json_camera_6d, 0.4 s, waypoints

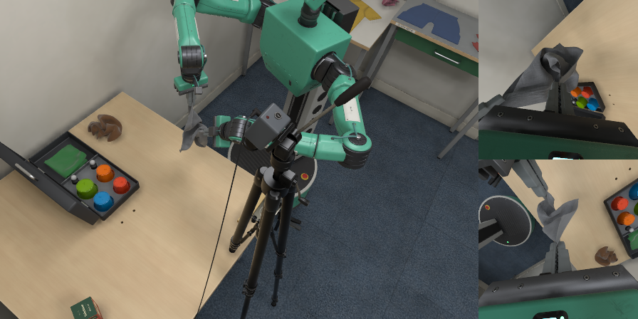R -179 -215 1366, -11 57 81, -86 36 -36, 2. L -121 -101 1390, -60 -3 80, -2 100 2, 2. Base. Camera 1418, 11 -58 -81
{"right": {"position": [-0.179, -0.215, 1.366], "rotation": [0.496, 0.740, -0.454, -0.862, 0.356, -0.362], "gripper": 0.002}, "left": {"position": [-0.121, -0.101, 1.390], "rotation": [0.797, 0.008, 0.605, -0.022, 1.000, 0.016], "gripper": 0.002}, "base": [0.000, 0.000, 0.000]}

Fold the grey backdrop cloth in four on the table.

{"right": {"position": [-0.178, -0.215, 1.367], "rotation": [0.496, 0.739, -0.455, -0.861, 0.350, -0.370], "gripper": 0.006}, "left": {"position": [-0.121, -0.102, 1.391], "rotation": [0.797, 0.009, 0.603, -0.020, 1.000, 0.011], "gripper": 0.000}, "base": [0.000, 0.000, 0.000]}
